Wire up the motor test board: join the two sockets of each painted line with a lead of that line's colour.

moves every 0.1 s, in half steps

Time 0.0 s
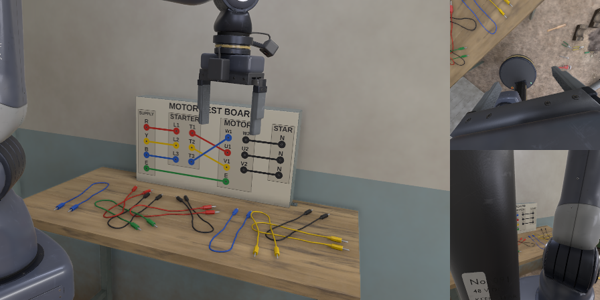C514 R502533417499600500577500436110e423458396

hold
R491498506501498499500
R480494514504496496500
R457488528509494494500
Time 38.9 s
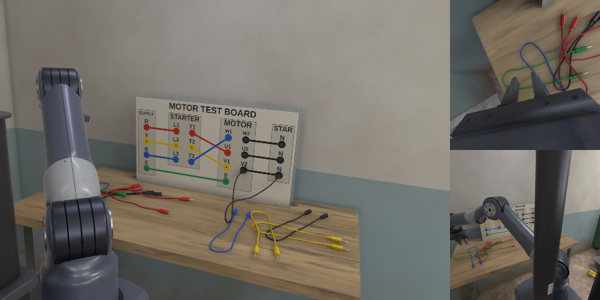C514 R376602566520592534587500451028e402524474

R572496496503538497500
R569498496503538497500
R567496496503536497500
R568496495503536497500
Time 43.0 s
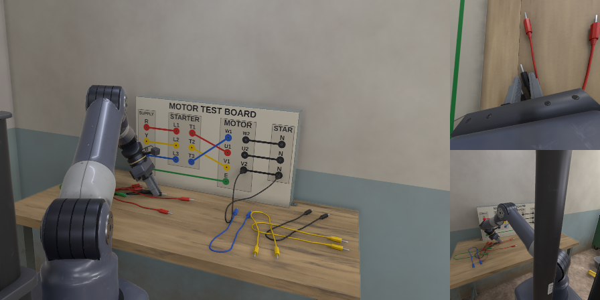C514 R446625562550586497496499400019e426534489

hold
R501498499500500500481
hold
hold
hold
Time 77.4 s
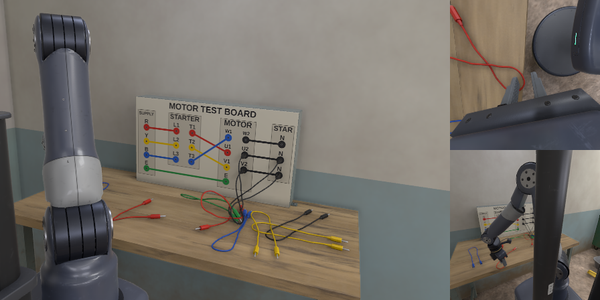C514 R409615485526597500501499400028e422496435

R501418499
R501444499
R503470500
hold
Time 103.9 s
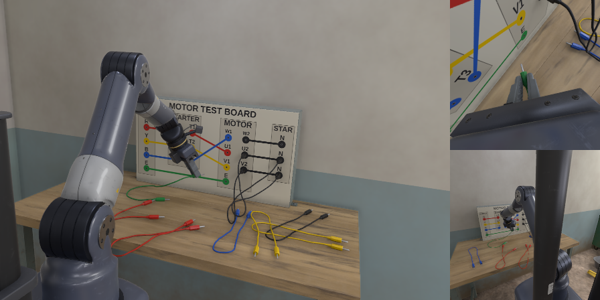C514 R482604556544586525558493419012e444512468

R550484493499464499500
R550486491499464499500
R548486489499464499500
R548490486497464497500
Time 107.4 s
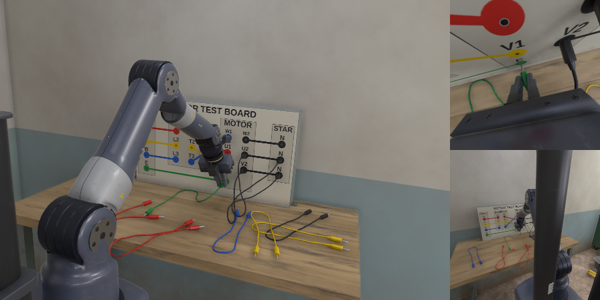C514 R504613559525586544594489467012e460516468

R500494494
R501496499
R501496504
R503498509
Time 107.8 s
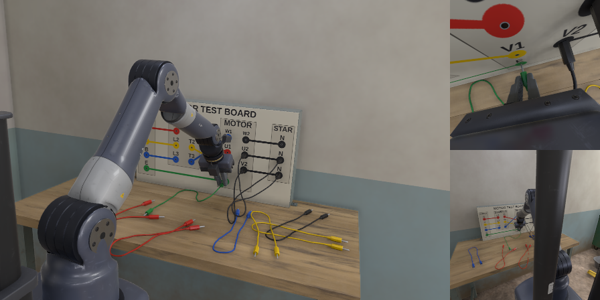C514 R504612560525586544594489467012e460516468

R503498509
hold
hold
R506500514
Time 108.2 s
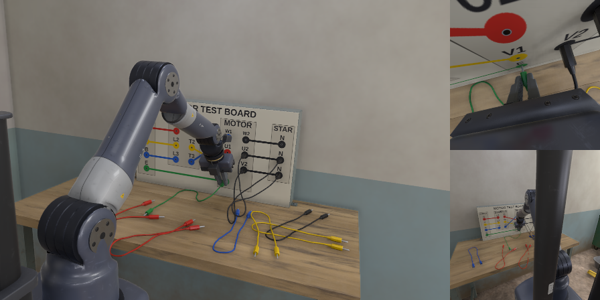C514 R505612561525587543594489467012e460517469

R510500530503500500500
R512500538507498499500
R514500537
R512500535506500497500
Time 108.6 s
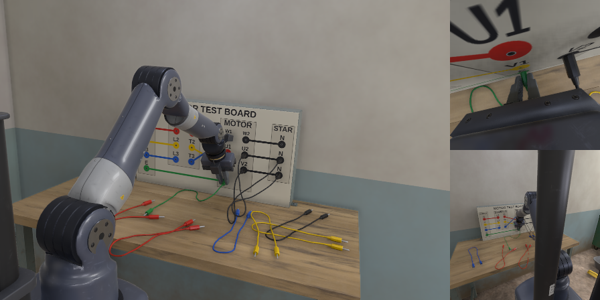C514 R506612564524587542594490467012e461520472

R510500530506500497500
hold
R510500527511498497500
R505500517510498496500
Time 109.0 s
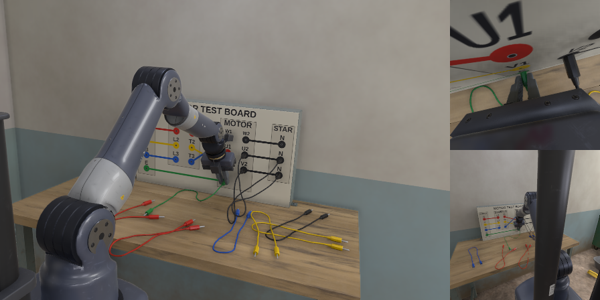C514 R506612564524588542594490467012e461520472

R503498506506500497500
R501498504
hold
hold
R500498503504498499516
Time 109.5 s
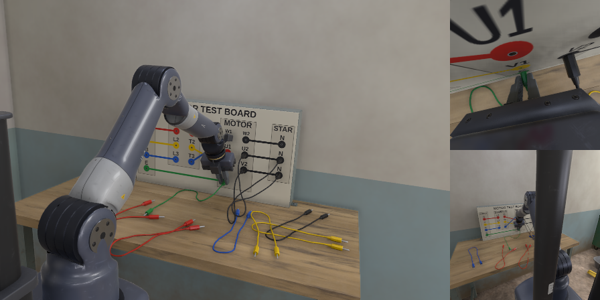C514 R506612564525587542594489467012e461520472

R499496499
R497490494503500500500
R496482487
R489470480500498500500
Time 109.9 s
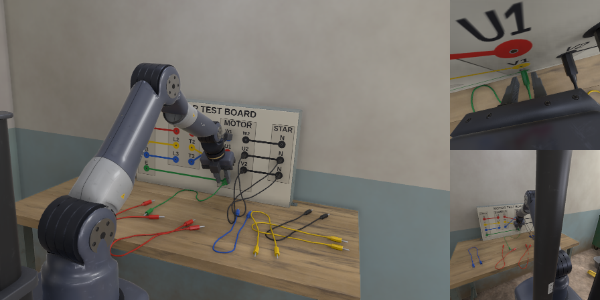C514 R505610563525587543594490467028e460518470

R483460474500494500500
R479464476501486501500
R476476479501478501500
R472486483500470503500
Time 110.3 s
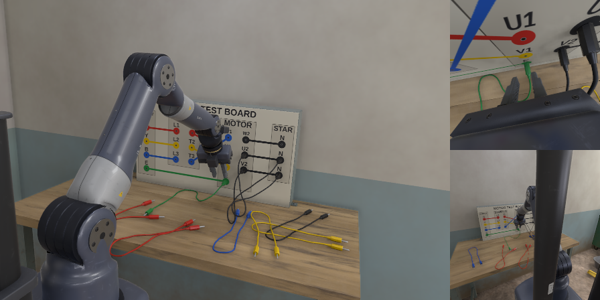C514 R501604558520587546597490477028e458512463

R470492484500464503500
R470496484501462504500
R470498484501462504500
R469498486500462503500
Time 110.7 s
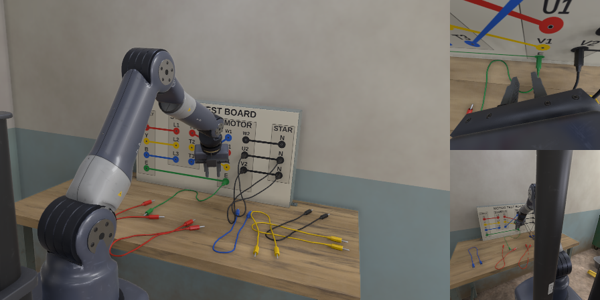C514 R494603555504587550600493504028e458510460

R469498483500462503500
R469498483500462503500
R470498484500462503500
R470498484499462501500
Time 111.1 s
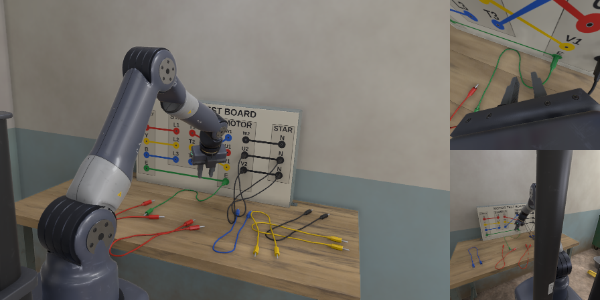C514 R487603552488587549595495532028e459509459

R472500483499462501500
R472500483497462503500
R470500481499462504500
R470500481500462503500
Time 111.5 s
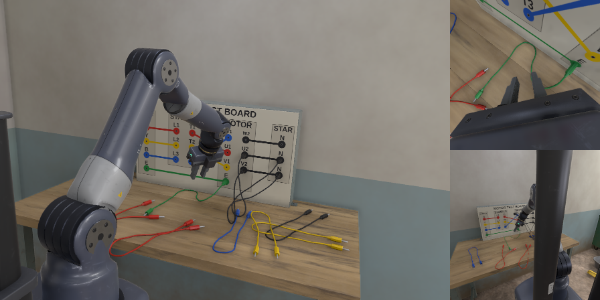C514 R481603548473587542581497558028e460510459

R472500483499464501500
R472500483497464503500
R472500483497464503500
R472500483499462501500
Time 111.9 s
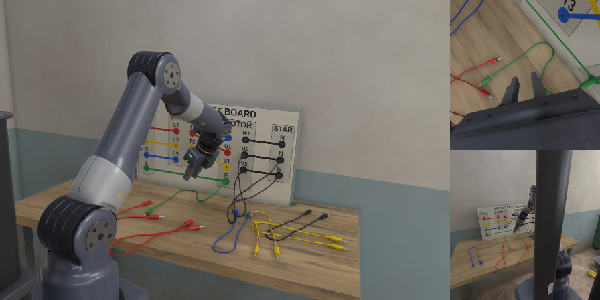C514 R475603545461587531562500578028e461512461

R473500481499462501500
R473500481496464501500
R473500481496464501500
R473502481499462501500
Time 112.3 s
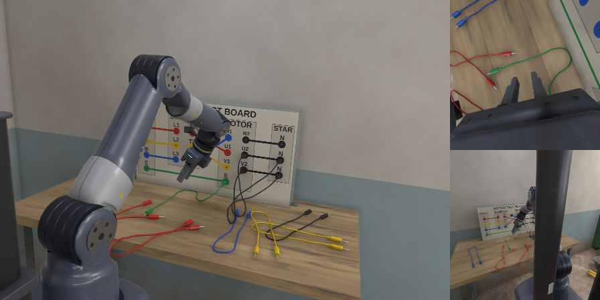C514 R469603541453587517538502593028e461514464

R475502483499462501500
R476500481497462500500
R476500481497462500500
R475502483496462501500
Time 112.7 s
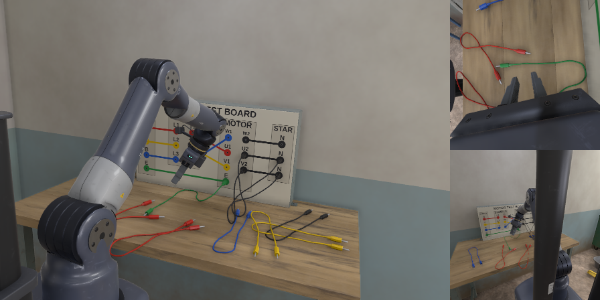C514 R463604537450587501509504599028e460516467

R476502481496464501500
R476502481497464500500
R478502483499462499500
R479502484497462500500
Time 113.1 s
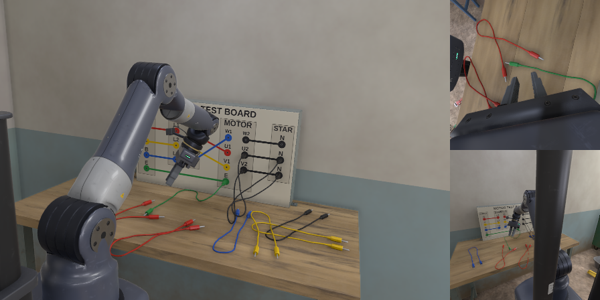C514 R458604534452586485481506598028e458518471

R479500484497462500500
R479502484497464497500
R479502484497462497500
R480502486497462500500
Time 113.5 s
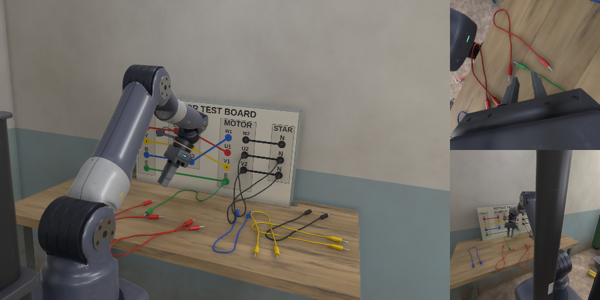C514 R454605531459586470454509588028e454520474

R482502487497464500500
R482500487499464499500
R483500489499464499500
R485502490497462497500
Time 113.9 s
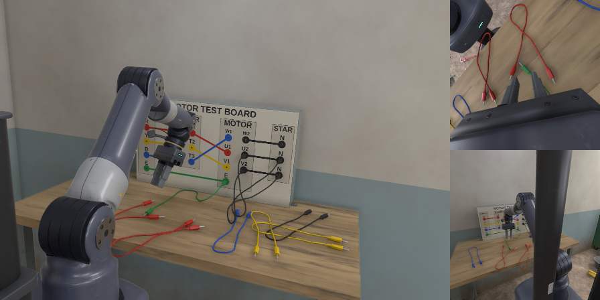C514 R450605529469586459432510572028e450521477

R485502493497462497500
R484502496499462499500
R486500500500464497500
R489500506500464497500
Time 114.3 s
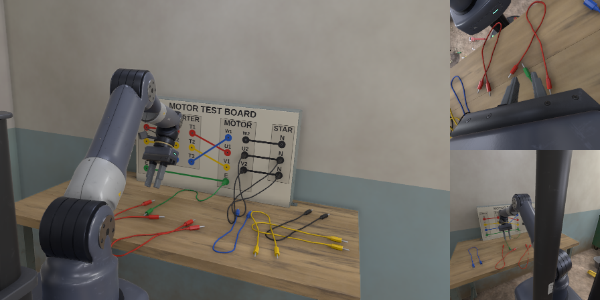C514 R446606528484586451414513549028e444523480

R493500510499468499500
R496500507499476499500
R497500506500484497500
R499498501501492499500
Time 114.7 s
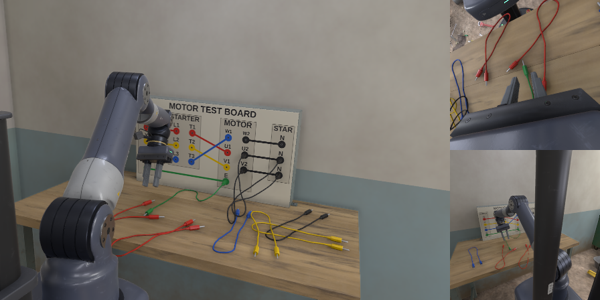C514 R445606530495585448406515532028e441525482

hold
hold
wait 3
R503498497
hold
